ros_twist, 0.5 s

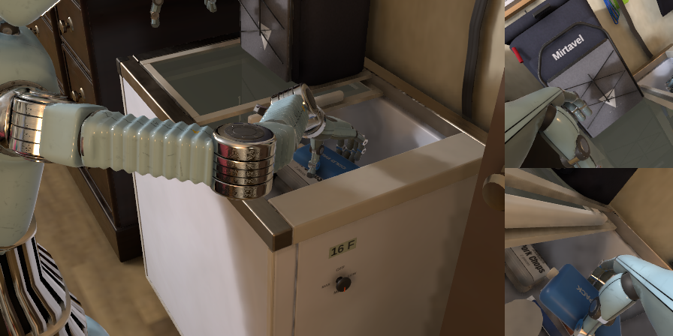R 715 -160 677, -11 -5 -99, 95 30 -12, 89, tips 16 33 128, 25 139 127, 6 140 127, -11 140 122, -28 134 106. L 552 193 922, 12 -10 -99, -98 12 -13, 108, tips 16 -23 126, 25 -155 127, 6 -155 127, -11 -156 122, -28 -156 103. Camera 11 -1092 1475, 40 72 -57, 87 -49 0

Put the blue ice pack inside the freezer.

right_twist: {linear: {x: 0.054, y: 0.036, z: -0.087}, angular: {x: 0.08, y: -0.01, z: -0.20}}
right_gripper: {position: 0.071}
right_thumb: {thumb_x: 0.001, thumb_y: 0.001, thumb_z: 0.002}
right_index: {index_x: 0.000, index_y: 0.000, index_z: 0.000}
right_middle: {middle_x: 0.000, middle_y: 0.000, middle_z: 0.000}
right_ring: {ring_x: 0.000, ring_y: 0.000, ring_z: 0.000}
right_little: {little_x: 0.000, little_y: 0.000, little_z: 0.000}
left_twist: {linear: {x: 0.000, y: 0.000, z: 0.000}, angular: {x: 0.00, y: 0.00, z: 0.00}}
left_gripper: {position: 0.108}
left_thumb: {thumb_x: 0.000, thumb_y: 0.000, thumb_z: 0.000}
left_index: {index_x: 0.000, index_y: 0.000, index_z: 0.000}
left_middle: {middle_x: 0.000, middle_y: 0.000, middle_z: 0.000}
left_ring: {ring_x: 0.000, ring_y: 0.000, ring_z: 0.000}
left_little: {little_x: 0.000, little_y: 0.000, little_z: 0.000}
